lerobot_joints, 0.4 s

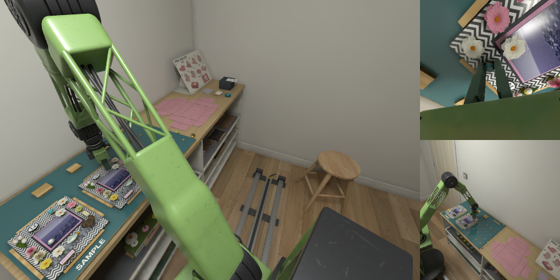R joints -2 36 116 0 27 -82, 758 26 22, 0 0 -100, -99 10 0, 19. Torso joints 538. Base. Camera -3 131 671, 52 -58 -63, -74 -67 0
{"j1.pos": -2.0, "j2.pos": 36.1, "j3.pos": 116.3, "j4.pos": 0.4, "j5.pos": 27.4, "j6.pos": -82.4, "grip.pos": 18, "t1.pos": 538.4, "forward.pos": 0.0, "left.pos": 0.0, "turn_left.pos": 0.0}

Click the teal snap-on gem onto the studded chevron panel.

{"j1.pos": -2.0, "j2.pos": 36.0, "j3.pos": 116.4, "j4.pos": 0.4, "j5.pos": 27.5, "j6.pos": -82.9, "grip.pos": 28, "t1.pos": 538.0, "forward.pos": 0.0, "left.pos": 0.1, "turn_left.pos": 0.0}
